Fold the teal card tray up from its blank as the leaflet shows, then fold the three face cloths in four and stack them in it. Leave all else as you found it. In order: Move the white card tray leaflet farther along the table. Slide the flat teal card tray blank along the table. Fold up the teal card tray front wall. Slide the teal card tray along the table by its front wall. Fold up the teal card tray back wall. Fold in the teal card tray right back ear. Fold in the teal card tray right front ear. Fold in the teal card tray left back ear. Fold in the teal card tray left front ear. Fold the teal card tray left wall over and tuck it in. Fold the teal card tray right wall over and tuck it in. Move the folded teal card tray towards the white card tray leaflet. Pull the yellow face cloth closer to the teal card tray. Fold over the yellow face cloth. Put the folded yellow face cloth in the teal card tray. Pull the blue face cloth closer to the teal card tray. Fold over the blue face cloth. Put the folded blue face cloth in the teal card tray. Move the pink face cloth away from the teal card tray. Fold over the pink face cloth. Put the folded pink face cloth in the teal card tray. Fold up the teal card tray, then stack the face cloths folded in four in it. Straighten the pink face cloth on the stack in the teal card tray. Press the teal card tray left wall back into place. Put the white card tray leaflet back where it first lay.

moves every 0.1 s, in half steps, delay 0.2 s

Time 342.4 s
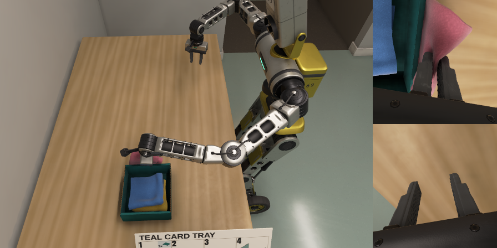C552 R516747555500600500404500529040e570684601 L461746400481592533501466594008e543698375

L501510470504500502500
L502510468504500502500
L502508468
L500508467501502503500
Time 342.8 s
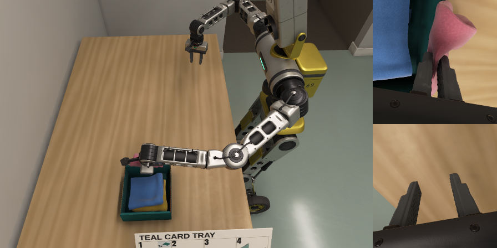C552 R516746555500600500404500529040e570684601 L462748393480591536501464593008e545699374

L500508467
L502508472499500502500
L502506477
L501506483
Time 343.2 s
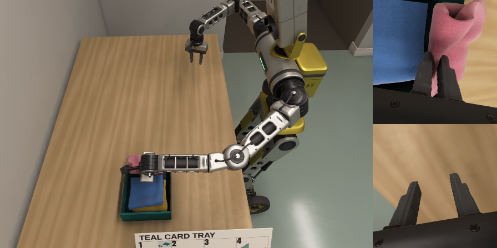C552 R516746555500600500404500529040e570684601 L462750386479591536503464593008e545699373

L499504488502500501500
hold
hold
L500498500
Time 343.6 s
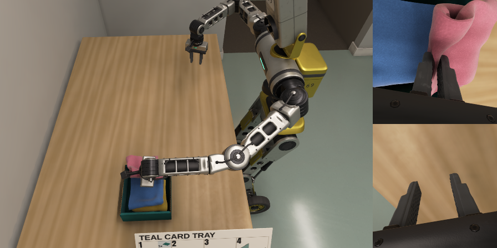C552 R516746555500600500404500529040e570684601 L462751383479591536503463593008e545699373

hold
hold
hold
hold
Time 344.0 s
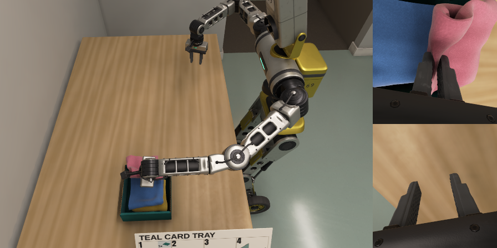C552 R516746555500600500404500529040e570684601 L462750383479591536503464593008e545699373

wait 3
L500500496
L500500491
L500500487501500503500
L500500480
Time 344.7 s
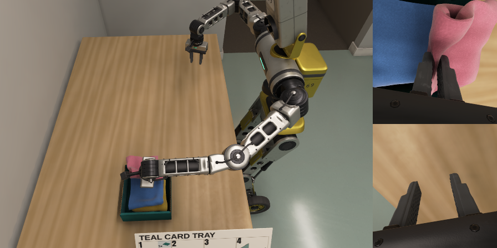C552 R516746555500600500404500529040e570684601 L462750382479591536503464593008e545699373

L500502476
L499502475499500502500
L499502475
L502500472499500502500
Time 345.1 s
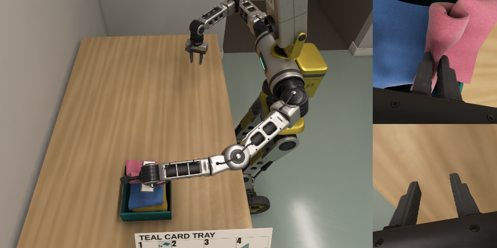C552 R516746555500600500404500529040e570684601 L462751377477590536503464593008e545698373

L501502474499500502500
L501504474499500502500
L501506474496500503500
L501506474
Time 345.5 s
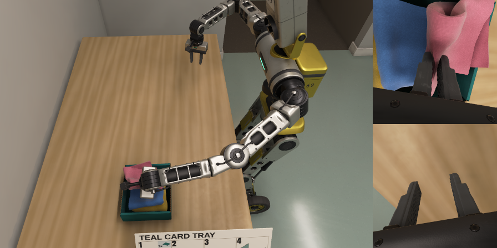C552 R516746555500600500404500529040e570684601 L462751371476590535503464593008e544697374

L502508477497500501500
L499508484
L499508488
L500506491498498499500
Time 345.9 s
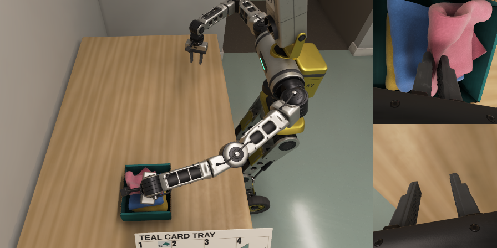C552 R516746555500600500404500529040e570684601 L463753366475591534504466594008e543696375

hold
hold
hold
L499502497497500501500
L500504496496500503500
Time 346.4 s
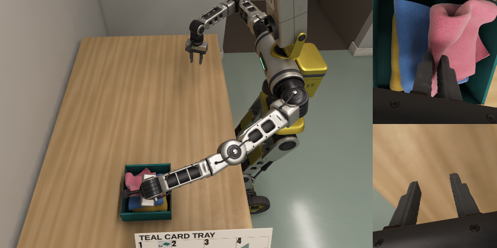C552 R516746555500600500404500529040e570684601 L463754365475591533503467594008e542696376

L500508496496500503500
L501512494495500502500
L501512494493500501500
L502512492493498501500
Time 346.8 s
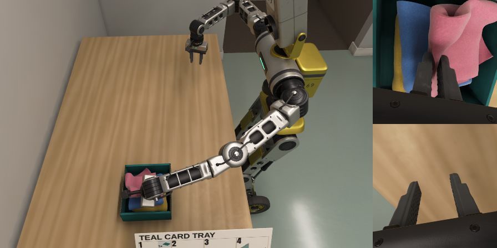C552 R516746555500600500404500529040e570684601 L463756364474592530503470595008e544697375

L502512492493498501500
L501512494493498501500
L500510496494498499500
L502508496496500500500
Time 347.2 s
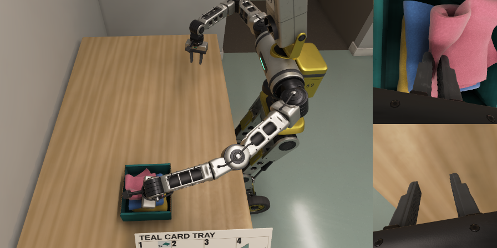C552 R516746555500600500404500529040e570684601 L463758363473593525502474597008e545699373

hold
L501502498498500499500
hold
hold
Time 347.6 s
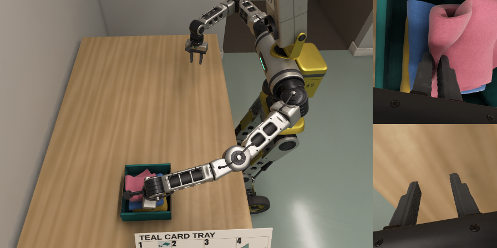C552 R516746555500600500404500529040e570684601 L463759362473594523502477597008e546700373

hold
L499494493500498500538
L500490491
L500482491496498498500
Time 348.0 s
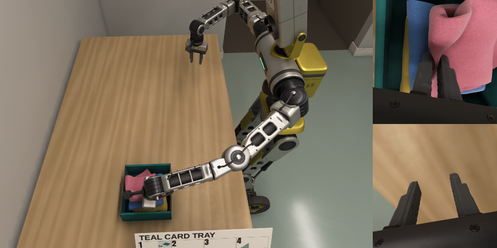C552 R516746555500600500404500529040e570684601 L463759362473594523501477597011e545699373

L502474492495498497500e504482486
L503466495492498498500
L504464495490498498500
L504466500489498495500
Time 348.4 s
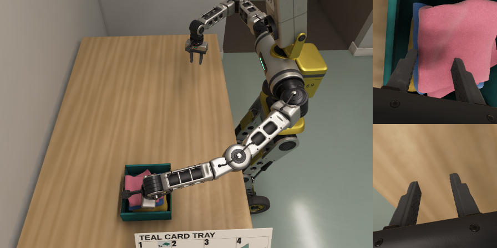C552 R516747555500600500404500529040e570685601 L463753360474595518499481598046e547696370

L505470503489498495500
L506470510489498495500
L510472516489498495500
L510474520489498495500
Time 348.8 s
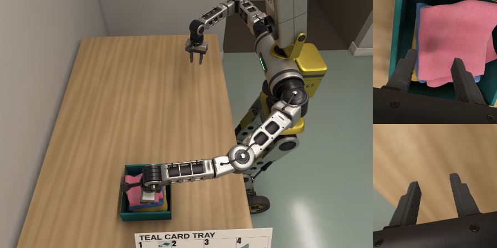C552 R516746555500600500404500529040e570685601 L465746361478597510497489599046e548693368

L509476522489496495500
L509482524491498496500
L510486520493498497500
L507490514495498497500
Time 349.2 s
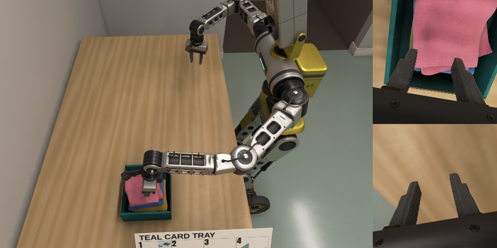C552 R516746555500600500404500529040e570685601 L467741366481598502495497600046e549691366

L504494511
hold
hold
hold
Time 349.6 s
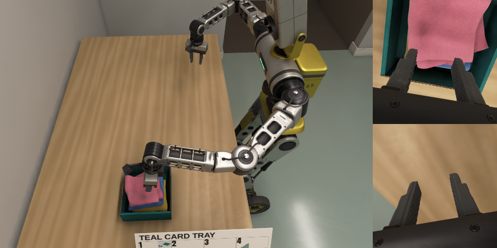C552 R516746555500600500404500529040e570685601 L468739368482598499494500600046e550691366

L498500504499506497519
L497500505498510499500
L498500510498514499500
L498500510496520498500
L496500514496524500500
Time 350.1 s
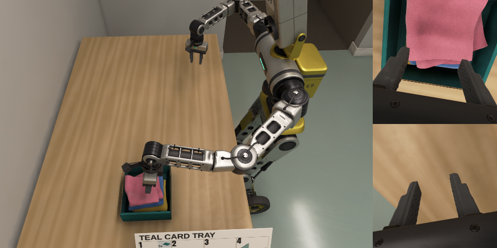C552 R516747555500600500404500529040e570685601 L467739369482598499499501600065e549691367

L495502515496526500500
L495504515496526498500
L494502513496526498500
L496502514496526500500
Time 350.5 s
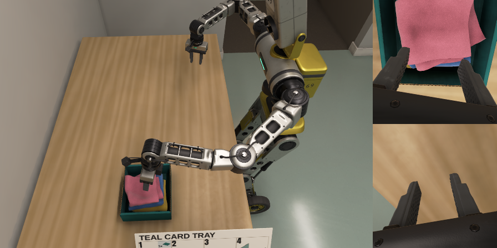C552 R516746555500600500404500529040e570685601 L466740372483599499518504598065e547691368

L495502515496526500500
L495504515496526498500
L495504515496526498500
L496504514496526500500
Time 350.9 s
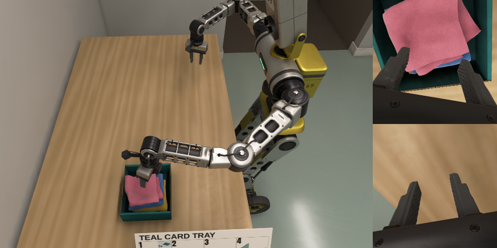C552 R516746555500600500404500529040e570685601 L465740375484599499538507592065e546691370

L496504514496526500500
L495504515496526498500
L495504515495526497500
L496504514494526499500e495494506
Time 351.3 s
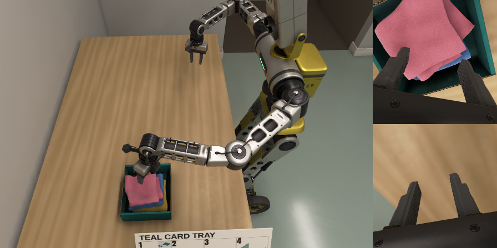C552 R516746555500600500404500529040e570685601 L464741379484599500556509583065e544691372

L496504514496526500500e496494505
L495504515498526499500
L495508515496526498500
L496508514496526498500
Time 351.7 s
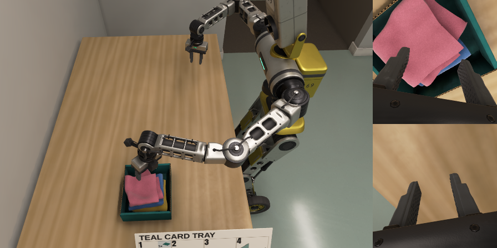C552 R516747555500600500404500529040e570685601 L463742382485599499571511569065e543691374

L498510514496526498500
L497512516496526498500
L495514515496526500500
L496514514497526501500
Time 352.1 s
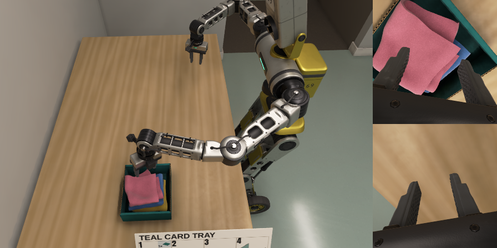C552 R516746555500600500404500529040e570685601 L462744385486599499584512553065e541691376

L498516514498528499500
L498516514496526498500
L497518516496526498500
L497518516496526498500
